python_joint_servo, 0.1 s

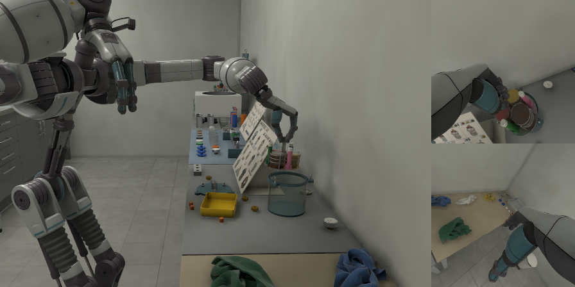R joints 126 81 -72 139 80 -115 90, 460 -386 1298, -1 1 -100, 75 -66 -1, 119, tips 21 -14 152, 30 130 154, 6 130 155. L joints 114 48 -96 106 52 -87 91, 781 240 1098, 4 2 -100, -85 -53 -5, 0, tips 22 -47 153, 33 -65 154, 8 -69 155. Torso joints 505. Base. Camera 953 -1176 1417, -29 93 -24, 95 30 1
right.servo_j([2.201, 1.416, -1.256, 2.426, 1.390, -2.000, 1.567])
right.gripper.move(0.119)
right.move_thumb(0.021, -0.014, 0.152)
right.move_index(0.030, 0.130, 0.154)
right.move_middle(0.006, 0.130, 0.155)
left.servo_j([1.990, 0.842, -1.672, 1.848, 0.914, -1.515, 1.597])
left.gripper.move(0.000)
left.move_thumb(0.022, -0.047, 0.153)
left.move_index(0.033, -0.065, 0.154)
left.move_middle(0.008, -0.069, 0.155)
torso.move(0.505)
base.move(0.000, 0.000, 0.000)

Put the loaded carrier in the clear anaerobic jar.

right.servo_j([2.195, 1.419, -1.261, 2.428, 1.387, -1.996, 1.567])
left.servo_j([1.970, 0.847, -1.679, 1.800, 0.897, -1.548, 1.649])
left.move_thumb(0.020, -0.064, 0.147)
left.move_index(0.032, -0.060, 0.151)
left.move_middle(0.008, -0.058, 0.149)
torso.move(0.507)
